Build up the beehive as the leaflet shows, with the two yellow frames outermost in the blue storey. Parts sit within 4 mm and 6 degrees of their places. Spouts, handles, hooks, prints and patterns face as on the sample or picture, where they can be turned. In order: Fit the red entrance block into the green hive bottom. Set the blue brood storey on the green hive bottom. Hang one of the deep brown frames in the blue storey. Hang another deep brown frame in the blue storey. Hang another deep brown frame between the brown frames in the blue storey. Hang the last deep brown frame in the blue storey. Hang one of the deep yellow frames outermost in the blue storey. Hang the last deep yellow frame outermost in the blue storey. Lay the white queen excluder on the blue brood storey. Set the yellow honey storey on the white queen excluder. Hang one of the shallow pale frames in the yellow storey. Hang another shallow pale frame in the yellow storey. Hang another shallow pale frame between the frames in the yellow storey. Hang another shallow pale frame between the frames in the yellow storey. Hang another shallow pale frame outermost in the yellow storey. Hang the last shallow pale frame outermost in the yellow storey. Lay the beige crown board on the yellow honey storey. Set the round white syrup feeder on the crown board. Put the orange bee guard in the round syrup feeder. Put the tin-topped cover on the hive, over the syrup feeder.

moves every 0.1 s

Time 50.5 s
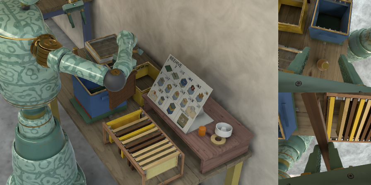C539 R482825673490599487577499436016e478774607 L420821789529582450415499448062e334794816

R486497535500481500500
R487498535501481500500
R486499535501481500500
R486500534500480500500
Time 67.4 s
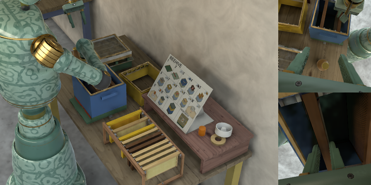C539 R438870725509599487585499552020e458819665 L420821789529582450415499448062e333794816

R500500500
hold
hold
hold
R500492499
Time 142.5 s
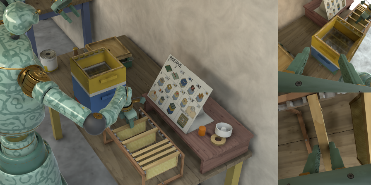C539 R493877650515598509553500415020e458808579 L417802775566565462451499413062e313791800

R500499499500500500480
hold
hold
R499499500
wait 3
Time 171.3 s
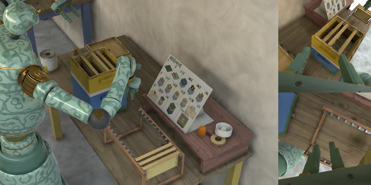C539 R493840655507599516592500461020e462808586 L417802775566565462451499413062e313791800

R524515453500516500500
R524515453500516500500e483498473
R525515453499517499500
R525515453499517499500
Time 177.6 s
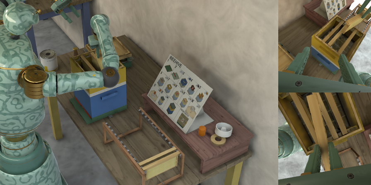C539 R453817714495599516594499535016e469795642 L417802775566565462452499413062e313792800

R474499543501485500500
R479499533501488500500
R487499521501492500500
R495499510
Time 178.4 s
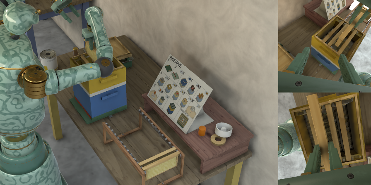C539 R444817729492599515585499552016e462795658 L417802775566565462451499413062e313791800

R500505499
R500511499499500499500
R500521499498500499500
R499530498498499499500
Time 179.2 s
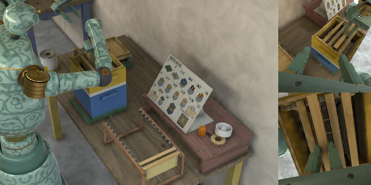C539 R445835729494599511585499552016e460809657 L417802775566565462452499413062e313792800

R499509501
R499506501501500500500
R499507501502500501500
R500510500504500502510
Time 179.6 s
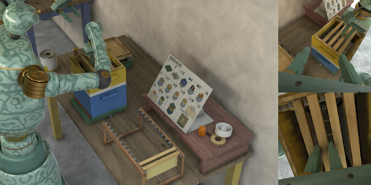C539 R444840730494599511585500553016e459813657 L417802775566565462451499413062e313791800

R500508499503500502504
hold
hold
hold
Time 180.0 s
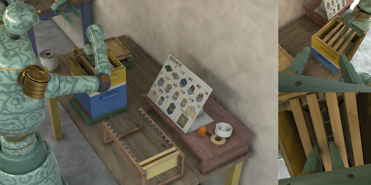C539 R445842729492599514585500553020e459816656 L417802775566565462452499413062e313792800

hold
R500492499
R500484498
R504476492500503500500
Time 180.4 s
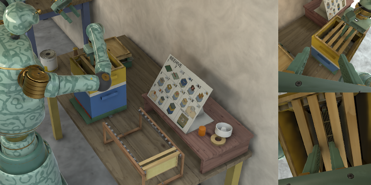C539 R445839729492599514585500553020e460814656 L417802775566565462451499413062e313792800

R510474483500506500500e513480486
R518479470500510500500e517484472
R524486460500513500500e518489460
R527492454500515500500e517492452
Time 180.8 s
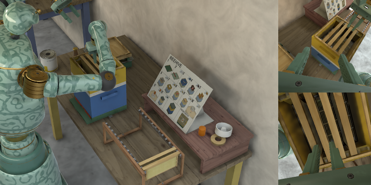C539 R451831718494599515591499541020e466807645 L417802775566564462451499413062e313791800

R528496452500516501500e513495451
R529499452499517501500e510497449
R529501452499517500500e506498449
R529503452499516500500e502499449
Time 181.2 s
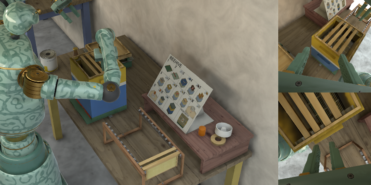C539 R463830698498599516598499518020e471806624 L417802775566565462451499413062e313791800

R528504452500516500500e498500450
R528505453500516500500e495501452
R528507453499516500500e492501454
R528509453499516500500e489502456
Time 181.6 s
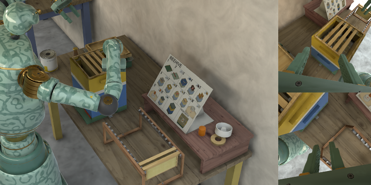C539 R475832679501599517600499495020e469806603 L417802775566565462451499413062e313792800

R528510453500516500500e486503458
R528512454500516500500
R527513454499515500500
R527514454499515500500
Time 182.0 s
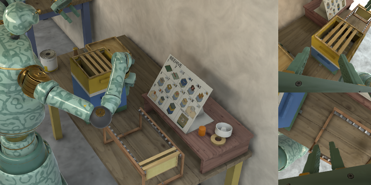C539 R486836662504599516597500475020e462807586 L417802775566564462451499413062e313791800

R527513454500516499500
R528513454500516499500
R528513454500516500500
R527514454499515500500
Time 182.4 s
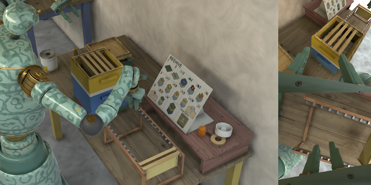C539 R499843640508599515587500451020e455805573 L417802775566565462451499413062e313791800

R527513454499515499500
R527513454500516499500
R527513454500516499500
R527514454500516500500
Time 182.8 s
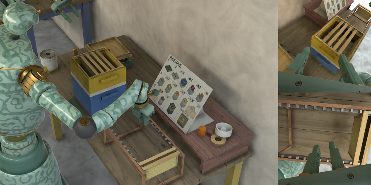C539 R510849621512599512574500433020e450802567 L417802775566565462451499413062e313791800

R527513454500515500500
R527513455500515499500
R524512458499514499500
R518509468499511499500
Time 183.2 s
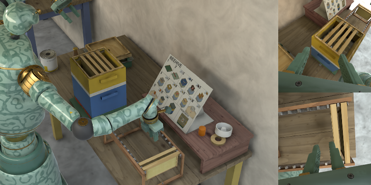C539 R521854602514599510558500419020e448802565 L417802775566565462451499413062e313791800

R512505480500507500500
R506502491500504500500
hold
hold
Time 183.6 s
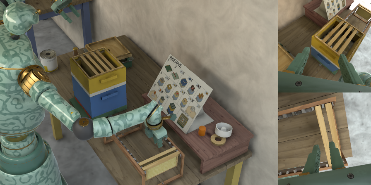C539 R524856597514599509552500415020e449803566 L417802775566565462452499413062e313791800

hold
R499506500
R499514500
R499527501
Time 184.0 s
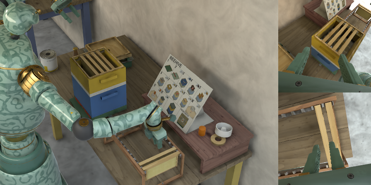C539 R524858597514599509552500415020e449803566 L417802775566565462451499413062e313791800

R500535501
R500534500
R499527500500500499500
R499520500
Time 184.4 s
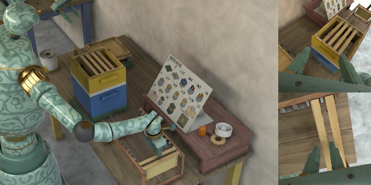C539 R524872597515599509552500415020e449808567 L417802775566565462451499413062e313791800

R499515500
R500508500
hold
hold
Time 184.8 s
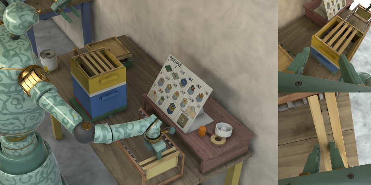C539 R524876597515599509552500415020e449810568 L417802775566565462451499413062e313791800

R499499500500500500479
hold
hold
hold
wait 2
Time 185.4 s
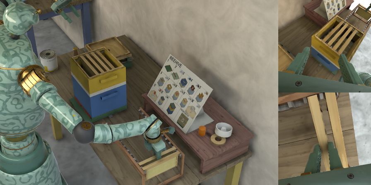C539 R524876597515598509552500415016e449810568 L417802775566565462451499413062e313791800

R500491500
R500481500
R500465500
R500453501
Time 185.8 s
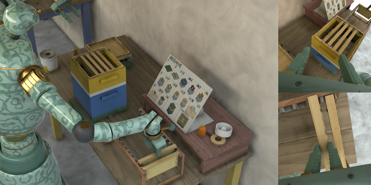C539 R524869597515599509552499415016e449807567 L417802775566565462452499413062e313792800

R500447500
R499449502500499500500
R495456509500497500500
R491462520500494500500
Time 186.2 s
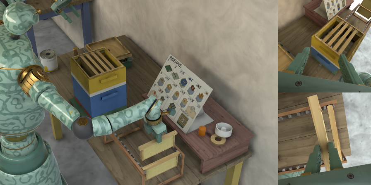C539 R523848599515598509554499416016e449801565 L417802775566565462451499413062e313791800

R486468532500490500500
R483472541500487501500
R481475546500485501500
R480476548501485500500
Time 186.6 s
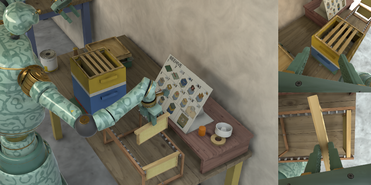C539 R517836614513599510567499426016e452800569 L417802775566565462452499413062e313791800

R480477548501485500500
R479477547500485501500
R480476548500485501500
R480477548500485500500
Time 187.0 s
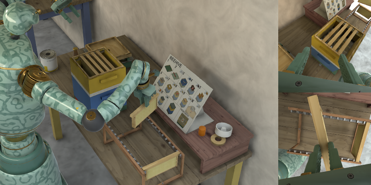C539 R509826634511599513582499442016e458800577 L417802775566565462452499413062e313791800

R479479548501485500500
R478482548501485500500
R479485549500484501500
R479488550500484500500e516497537
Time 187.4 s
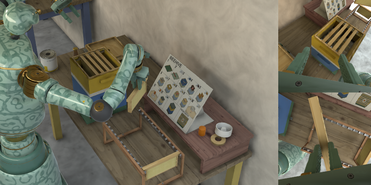C539 R500819654507599515592499462016e466797589 L417802775566565462452499413062e313791800

R478491552501484500500
R477494552501484500500
R478496551500484500500e510492540
R478498551500484500500e507496540
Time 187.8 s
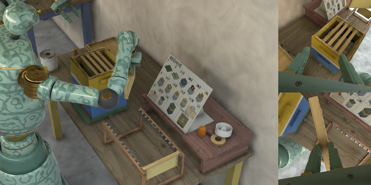C539 R491816676504599516599499484016e471796606 L417802775566565462452499413062e313791800

R478499551501484500500e505500544
R478500551501484500500e502503546
R478500551501484500500e500501548
R477500551501484500500e497500550
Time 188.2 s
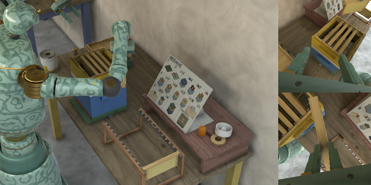C539 R482816698499599517600499508016e472795625 L417802775566565462452499413062e313791800

R478500551500484500500e493501551
R478499551501484500500
R478499551501484500500e486495549
R478499551501484500500
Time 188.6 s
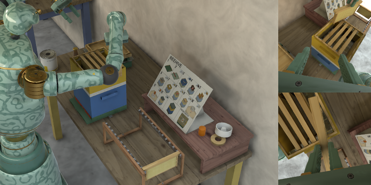C539 R473816719495599516595500531016e468794646 L417802775566565462452499413062e313791800

R479499550501484500500
R480500547501485500500
R485500536501489499500
R490500523501493499500
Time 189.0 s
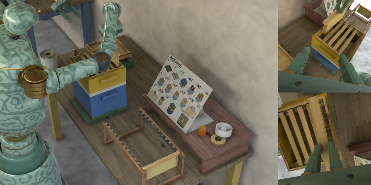C539 R465816738492599514587500550016e458792665 L417802775566565462452499413062e313791800

R496499511
hold
R500499499500500500500
hold
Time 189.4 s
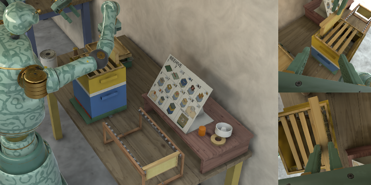C539 R463816741492599514585500553016e456792668 L417802775566565462451499413062e313791800

hold
R501508500501500501500
R501518500502500501500
R501533499503500502500
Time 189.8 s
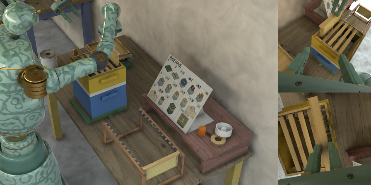C539 R464820741491598515585500553016e456795667 L417802775566565462452499413062e313791800

R500542499504501502500e501539491
R500538500e497535494
R500526500
R500514499
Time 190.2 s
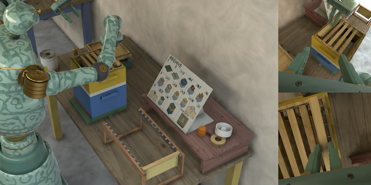C539 R464834741489598519586500552016e456808665 L417802775566565462452499413062e313791800

R501507497
R501505498498500499500
R500505499496500498510
R500503499497500498504
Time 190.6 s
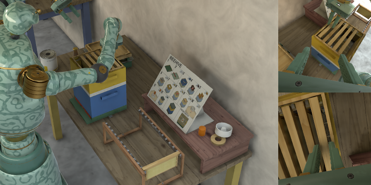C539 R464838741490598516585500552026e455809665 L417802775566565462452499413062e313791800

hold
hold
hold
hold
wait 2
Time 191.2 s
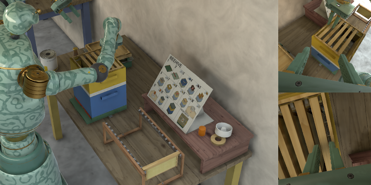C539 R464838741491598516585500552020e455808665 L417802775566565462451499413062e313791800

R501493497500501500500
R503487492500502500500
R509484477500507500500
R515485462500511500500
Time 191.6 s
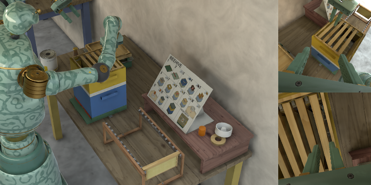C539 R466834737492598516588499548020e458807661 L417802775566564462451499413062e313791800

R520489452500514500500
R521493449500515500500
R521497449499515500500e517501451
R521499449499515501500e513502451
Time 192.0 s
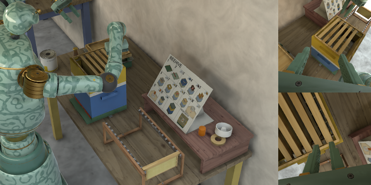C539 R474831719496598518595498531020e468806641 L417802775566564462451499413062e313791800

R522500448499516501500e510501450
R522501448499516501500e506500450
R522502448500515500500
R521504448500515500500
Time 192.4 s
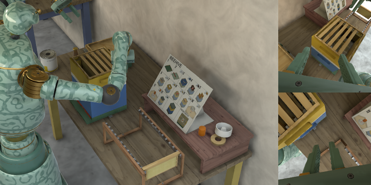C539 R484831695500598518600499507020e470807621 L417802775566564462451499413062e313791800

R521507448499515500500
R521508449499515501500
R521509450499515501500e491505459
R521510450499515500500
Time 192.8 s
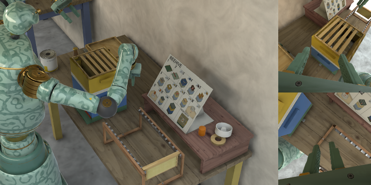C539 R493834674503598518599499485020e468808601 L417802775566565462451499413062e313791800

R521512450499515500500
R521512450500515500500
R521513450500515500500
R521512450500515500500
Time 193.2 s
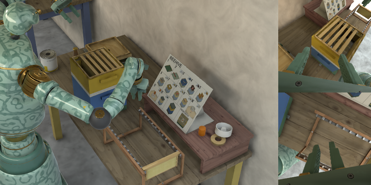C539 R502840653507598517593500464020e462808586 L417802775566565462451499413062e313792800

R521512450499515500500
R521512450499514500500
R520512450500514499500
R520512450500515499500
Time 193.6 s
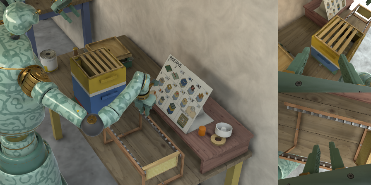C539 R511845632510598515583500445020e455806574 L417802775566565462451499413062e313792800

R521512450499515500500
R521512450499515500500
R520513450500515500500
R520512450500515500500
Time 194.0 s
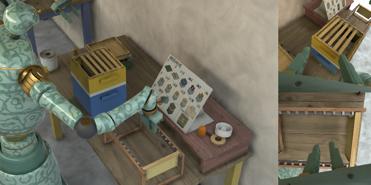C539 R519851611512599512569500428020e451803568 L417802775566565462451499413062e313792800

R520512451500514500500
R519511455499513499500
R514508465499511499500
R509505478500507500500
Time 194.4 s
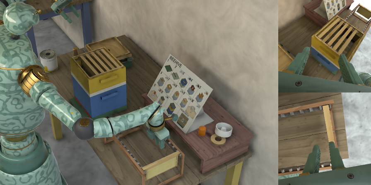C539 R527855593514599509555500416020e450803567 L417802775566565462452499413062e313792800

R504502490500503500500
R501501497
hold
hold
